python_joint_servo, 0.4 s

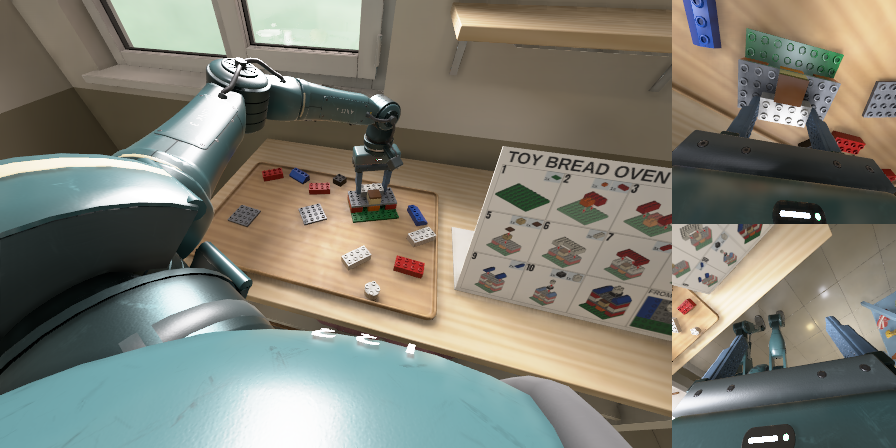R joints -21 137 35 106 -47 83 -143, 394 -265 330, 0 0 -100, 0 -100 0, 110. L joints 93 41 -112 66 -80 73 -109, 564 319 56, -1 0 -100, -73 68 1, 62. Torso joints 369. Base. Head 40 48. Camera 87 49 496, 52 43 -74, 64 -77 0
right.servo_j([-0.360, 2.392, 0.614, 1.856, -0.817, 1.454, -2.498])
right.gripper.move(0.110)
left.servo_j([1.615, 0.710, -1.947, 1.156, -1.389, 1.279, -1.907])
left.gripper.move(0.062)
torso.move(0.369)
base.move(0.000, 0.000, 0.000)
head.move(0.697, 0.833)

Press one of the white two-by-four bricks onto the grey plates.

right.servo_j([-0.356, 2.391, 0.615, 1.855, -0.815, 1.458, -2.498])
left.servo_j([1.625, 0.727, -1.945, 1.186, -1.395, 1.274, -1.894])
left.gripper.move(0.073)
torso.move(0.368)
